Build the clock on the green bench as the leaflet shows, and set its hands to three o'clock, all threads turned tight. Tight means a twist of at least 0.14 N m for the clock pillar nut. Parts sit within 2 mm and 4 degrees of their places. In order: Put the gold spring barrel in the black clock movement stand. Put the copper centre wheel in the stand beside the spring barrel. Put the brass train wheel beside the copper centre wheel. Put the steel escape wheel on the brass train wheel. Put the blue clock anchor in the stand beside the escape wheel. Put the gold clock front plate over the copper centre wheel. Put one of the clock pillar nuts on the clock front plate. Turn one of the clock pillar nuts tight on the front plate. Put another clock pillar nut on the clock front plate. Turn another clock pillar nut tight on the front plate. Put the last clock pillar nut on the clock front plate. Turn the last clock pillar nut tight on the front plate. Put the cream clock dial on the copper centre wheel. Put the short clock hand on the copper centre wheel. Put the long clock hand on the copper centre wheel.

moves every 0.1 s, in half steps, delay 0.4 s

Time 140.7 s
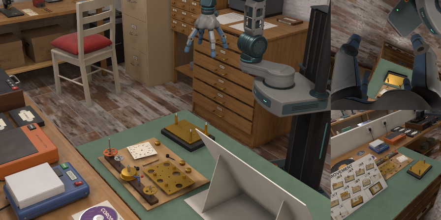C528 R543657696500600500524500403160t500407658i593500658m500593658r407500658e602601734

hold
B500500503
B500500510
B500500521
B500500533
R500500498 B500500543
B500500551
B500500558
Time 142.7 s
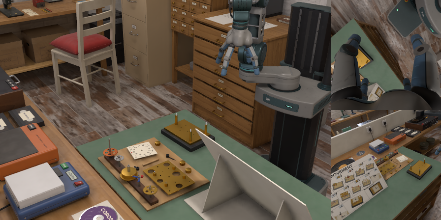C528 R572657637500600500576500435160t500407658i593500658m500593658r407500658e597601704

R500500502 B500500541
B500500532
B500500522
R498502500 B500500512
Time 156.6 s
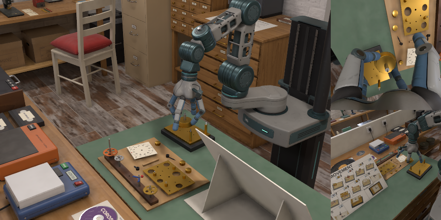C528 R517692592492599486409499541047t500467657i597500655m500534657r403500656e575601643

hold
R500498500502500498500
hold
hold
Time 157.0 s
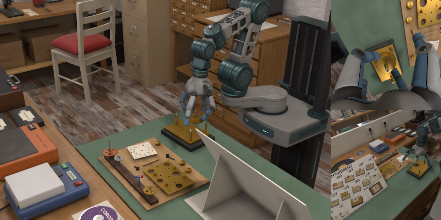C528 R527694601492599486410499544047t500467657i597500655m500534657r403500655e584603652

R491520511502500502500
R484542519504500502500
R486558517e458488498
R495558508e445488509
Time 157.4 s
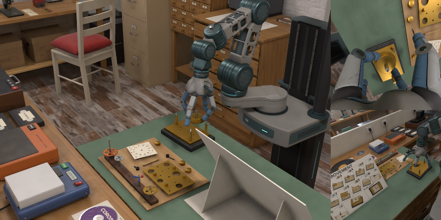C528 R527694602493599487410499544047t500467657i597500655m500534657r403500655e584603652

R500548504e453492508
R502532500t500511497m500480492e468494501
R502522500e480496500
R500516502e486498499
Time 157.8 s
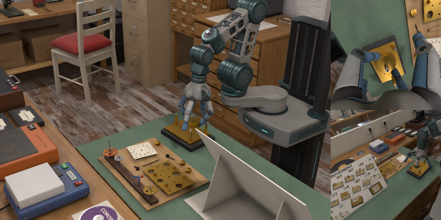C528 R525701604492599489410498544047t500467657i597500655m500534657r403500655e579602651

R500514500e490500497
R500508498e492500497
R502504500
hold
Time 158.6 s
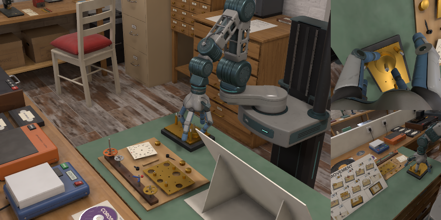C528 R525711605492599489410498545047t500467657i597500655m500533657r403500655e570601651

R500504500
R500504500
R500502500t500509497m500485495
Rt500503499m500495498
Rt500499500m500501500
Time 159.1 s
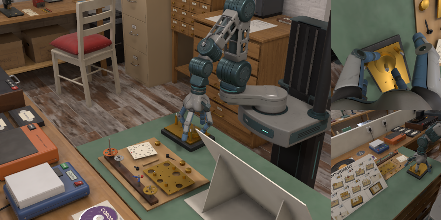C528 R525712605492599489410498545047t500467657i597500655m500533657r403500655e569601650

Rt500497500m500503500
Rt500495500m500505500
Rt500494500i512500494m500505500r488500494
Rt500496500i515500492m500503500r485500492
Ri518500489r482500489
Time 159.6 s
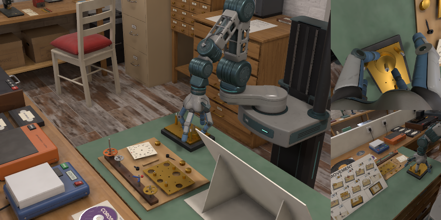C528 R525712605492599489410498545051t500466658i597500655m500535657r403500655e569601650

Ri514500490r486500490
Ri511500491r489500491
Ri508500493r492500493
Ri505500496r495500496
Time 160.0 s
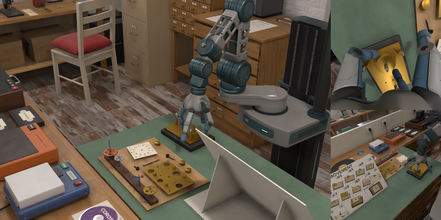C528 R525712605492599489410498545061t500460658i608500650m500540657r392500650e569601650

Ri502500499r498500499
Ri501500499r499500499
R500486500i501500499r499500499e502500516
R500464500i501500499r499500499e509500533
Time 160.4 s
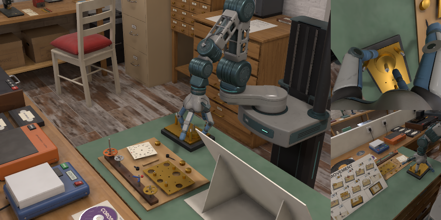C528 R525712605492599489410498545061t500460658i622500640m500540657r378500640e569601650

R496446500500500502500e514500540
R490438497e515500532
R471438487t500505500m500495500e503500510
R442442476500500502500
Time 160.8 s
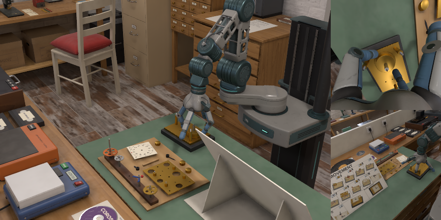C528 R525710605492599489411498545061t500460658i624500638m500540657r377500638e569601651

R417458466498510502500t500505500m500495500
R406478457496528500500t500505500m500495500
R400494452496540500500t500502500m500498500
R396502450496538502500t500505498i497500503m500492498r503500502
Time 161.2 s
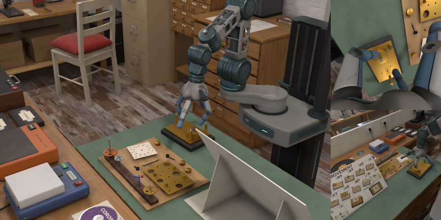C528 R520698603490599489410496544057t500462658i624500638m500538657r376500638e572601657

R396504452496528502500t500503499i499500501m500497499r501500501
R396504454496520502500t500506498i496500503m500491497r504500503
R394504454498514502500t500500501i501500499m500499500r499500499
R394502454498510504500t500503499i498500502m500493498r503500503
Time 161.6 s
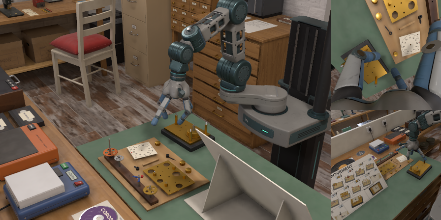C528 R501693594489599489421498561047t500467658i624500638m500533657r376500638e561601646

R394502452498508504500t500497501i503500498m500505502r497500498
R394502454498508504500m500505502
R396502452498508504500
R398502452498508504500t500499501
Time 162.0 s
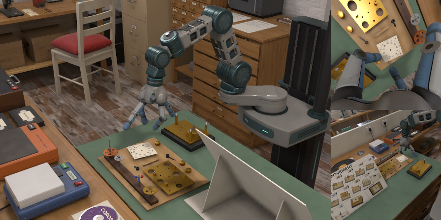C528 R478694585488599489430499572037t500471656i622500640m500527656r378500640e545607632

R414502458498508504500
R435502466497506506500
R460500478497504506500
R481500490
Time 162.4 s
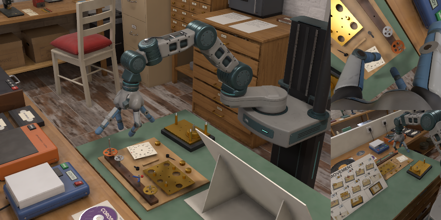C528 R457694575486598489435500576042t500469657i624500638m500530657r376500638e529618620

hold
hold
hold
R500518500502500496500
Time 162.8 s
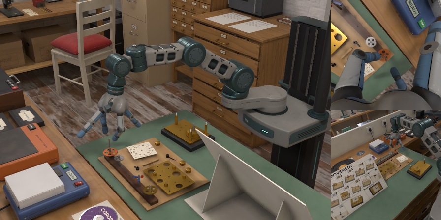C528 R445694569484598488438499578043t500469658i624500638m500531657r376500638e519631611

R498540500505500494500
R498554498503500494500
R500550498502500496500
R500542502
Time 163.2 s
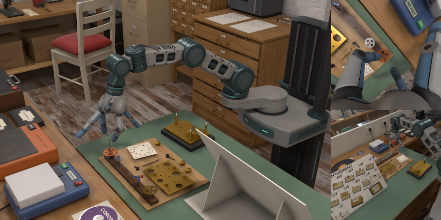C528 R444695569483598488438499578043t500469658i624500638m500531657r376500638e519632611

R500536500500500498500
R500528500
R500522502e495508506
R500514500e497506506
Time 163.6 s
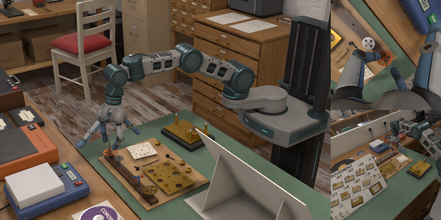C528 R444705569487599490438500578043t500469658i624500638m500531657r376500638e516636609

hold
hold
hold
Rt500505500m500495500
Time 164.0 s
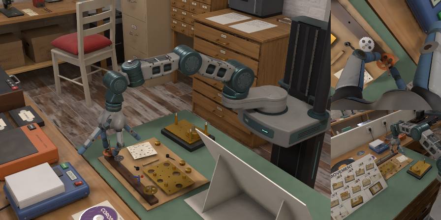C528 R444711569488599490438500578043t500469658i624500638m500531657r376500638e515639609

hold
Rt500506500m500495500
Rt500506500m500495500
Rt500506500m500495500
Rt500502499m500498499
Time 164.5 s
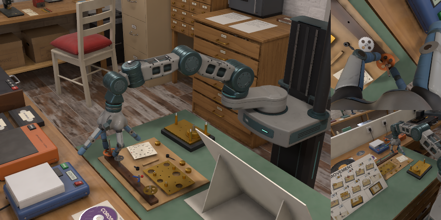C528 R444711569488599490438500578041t500470658i624500638m500530657r376500638e515639610

Rt500505497i499500501m500492496r502500501
Rt500509495i495500504m500486493r505500504
R500500500t500511495i493500506m500483493r507500506
R500492500i493500506r507500505
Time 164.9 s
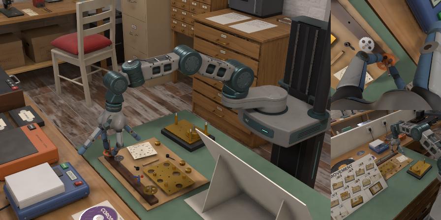C528 R444710569488599490438500578032t500476658i624500638m500526658r376500638e515639610

R500478500i493500505r507500505
R506462503i493500505r507500505
R512452505i493500505r507500505
R513452507i493500505r507500505
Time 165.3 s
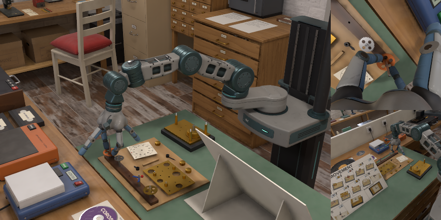C528 R444710569488599490438500578032t500476658i620500642m500527658r380500641e515639610

R511458507i493500505r507500504
R508474503i494500504r507500504
Ri497500502r508500504
hold
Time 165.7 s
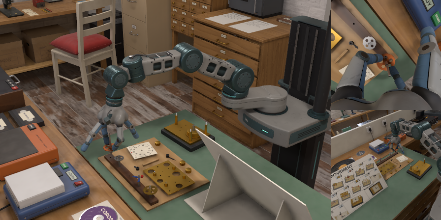C528 R446704570488599490438500578032t500476657i612500648m500527658r388500648e517635610

Ri501500499r505500503
hold
R511498507500494500500
R530496519502484500500i497500501r502500501
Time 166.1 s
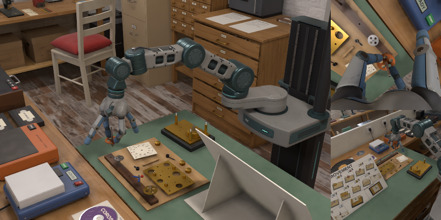C528 R447698570488599490438500578032t500476657i605500653m500527658r397500653e518632611

R551492533502472500500
R570490543502462498500i495500502
R582488550502456498500i495500503
R587488553502454496500e554446565
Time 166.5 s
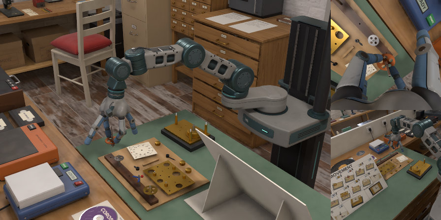C528 R448698571488599490436500577032t500476657i605500652m500527658r401500655e519631612

R589488553502454496500e554454565
R587490555502454496500e554460561
R587488553502454498500e557462560
R587488553500452498500
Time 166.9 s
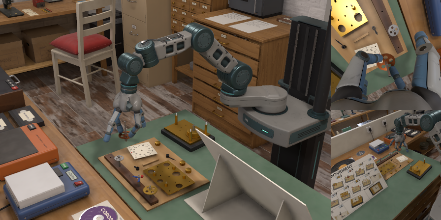C528 R461696579491599489419499559032t500476657i600500654m500527658r402500656e528618622

R585488552500452496500
R587490553500454496500i501500499
R588490551500454498500
R587488553498452498500
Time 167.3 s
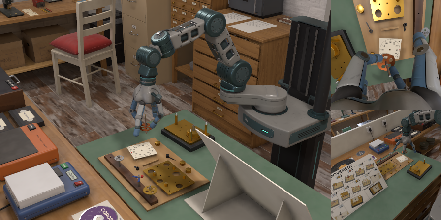C528 R480694590495599488404499529032t500476657i598500656m500527658r403500656e541609635

R584488550498454498500i499500500
R578490548498458498500
R566490541498464498500
R549492531498472498500
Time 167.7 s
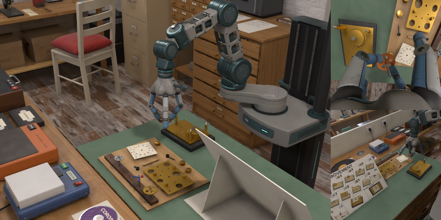C528 R498692601500599487400499495032t500476657i599500655m500527658r403500656e554603648

R529496517500484498500
R512498505500494498500
hold
R500500500500500498500
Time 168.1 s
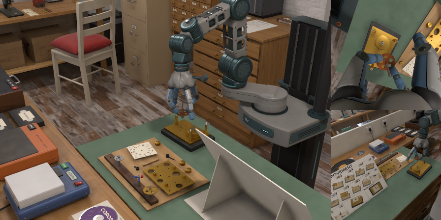C528 R515690610504599485406498465032t500476657i598500656m500527658r403500656e567601659

hold
R498504500
R496524502500500498500
R496546504502500496500
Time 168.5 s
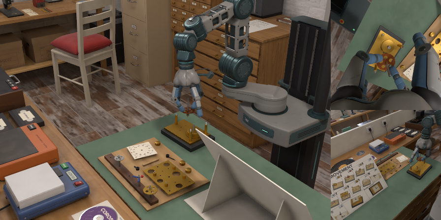C528 R519690613505599485409499458032t500476657i598500656m500527658r403500656e570600661

R498558502502500496500
R500558500
R502544500
R502530498
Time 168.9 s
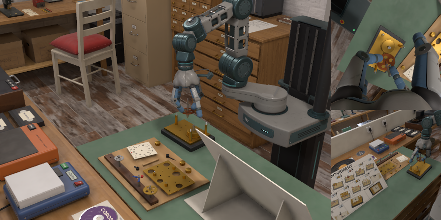C528 R518692613507599485409500458032t500476657i598500656m500527658r403500656e568600661

R502520498
R502516498
R500512498
R500510500
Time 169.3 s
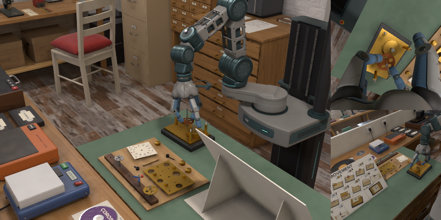C528 R518703613509599487409502458032t500476657i598500656m500527658r403500656e563601657

hold
hold
hold
R500502500
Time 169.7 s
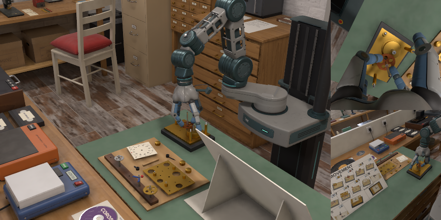C528 R519707613508599486409502458032t500476657i598500656m500527658r403500656e561602656

R500506500
hold
hold
Rt500507497i507500497m500488495r493500497
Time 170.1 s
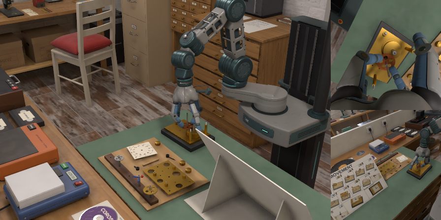C528 R519707613508599486409502458032t500476657i598500656m500527658r403500656e561602656

Rt500500499i515500492m500496498r483500490
Rt500495500i520500488m500502499r483500490
Rt500494500m500504499r486500490
Rt500494501i511500491r487500490
Ri507500494r490500492
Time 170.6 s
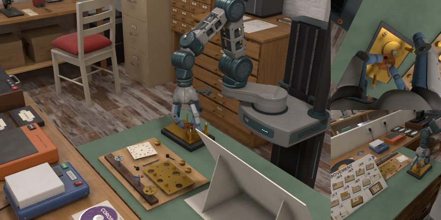C528 R519708613508599486409502458032t500476657i599500655m500527658r401500655e561602656

Rt500499500i506500495
Rt500501500
Rm500500501
hold
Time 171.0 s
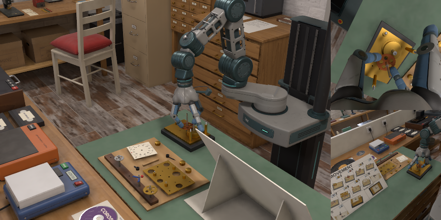C528 R519708613508599486409502458040t500470657i618500643m500529657r382500643e561602656

hold
Rm500499500
R500494500
R500474500
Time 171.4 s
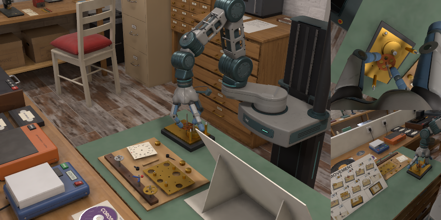C528 R519708613508599486409502458042t500470658i623500639m500531657r376500638e560602655

R500454500
R500442498
R501440494
R500444480498502502500
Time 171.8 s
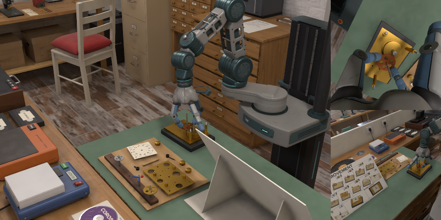C528 R519708613508599486409502458041t500470658i624500639m500530658r376500638e561602656

R496452459498508504500t500501499m500498499
R489466431498516504500t500505498i499500501m500493497r501500501e486502479
R479480408500522502500t500501500i500500499m500499500r500500499
R471494401498526502500t500503499i499500501m500495498r501500501
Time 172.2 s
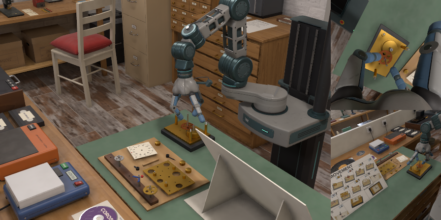C528 R519697612508599486409501458041t500470658i624500638m500530658r376500638e566601659

R467504400498530500500t500506498i495500504m500490497r505500504
R465508402498532500500t500509496i493500506m500486494r507500506
R463510400498534500500t500497502i499500501m500504502r501500501
R463510400498532500500t500495503i505500496m500508504r496500496
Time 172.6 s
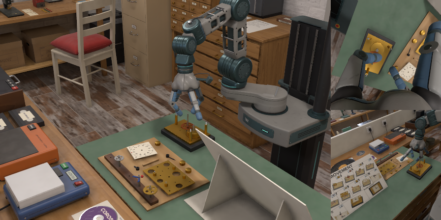C528 R516689599504599485405499468034t500473656i623500639m500526656r377500639e564601654

R463508402498528500500
R461506404496526500500
R461504402496524502500
R461502402496522502500m500501500
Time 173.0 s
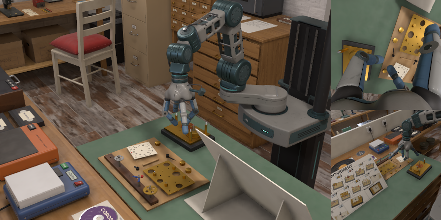C528 R509690578501599484400499491020t500479655i619500643m500517653r381500643e555603639

R463502402498520502500
R463500402498518504500
R463500400496518504500
R463500400494518503500r500500501
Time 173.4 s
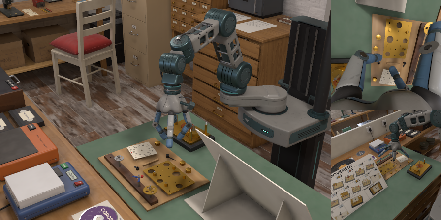C528 R501691558499598483401500510033t500474657i624500638m500526657r376500638e547608622

R463502404496520504500
R467504406496522504500
R472504415494520503500
R476504435494516503500
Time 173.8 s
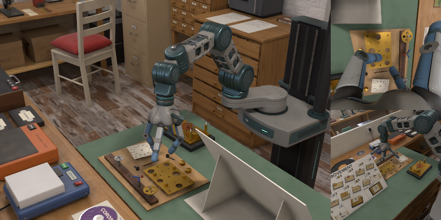C528 R493692537495598482403500524034t500473657i624500638m500527657r376500638e541616604

R482502458496512504500
R492500479
hold
hold
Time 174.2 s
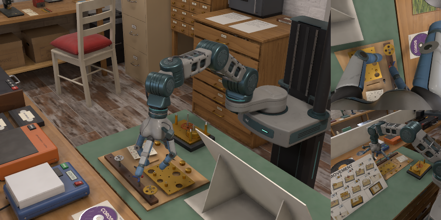C528 R486692517492598480408500538034t500473657i624500638m500527657r376500638e537628587

hold
hold
hold
hold
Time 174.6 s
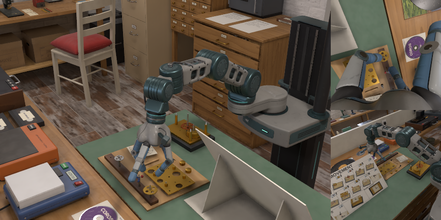C528 R484693512489597479410499543034t500473657i624500638m500527657r376500638e536632582

R498498500
hold
R498500500
hold
hold
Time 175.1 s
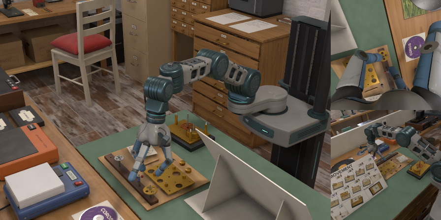C528 R484693512489597479410499543034t500473657i624500638m500527657r376500638e536632582

R500520500502500498500
R500540500504500496500
R500552500e488524495
R500550500502500498500e492520499
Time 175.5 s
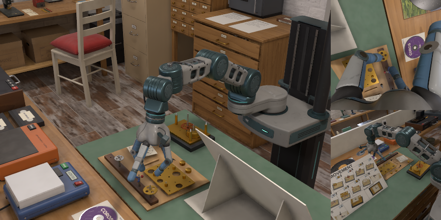C528 R484692512489597479410499543034t500473657i624500638m500527657r376500638e536632582

R498542502
R500536500
R502528500
R500522502
